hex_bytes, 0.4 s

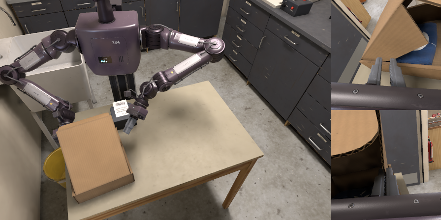R -421 826 518, 33 -3 -94, -94 11 -33, 2. L -172 798 600, -46 49 -74, -54 51 67, 14. Base. Camera 1759, 0 74 67, 100 0 0

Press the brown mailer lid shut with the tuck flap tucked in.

7FC8007FE800800800FFB8A466A7DF56D711624E93800800800
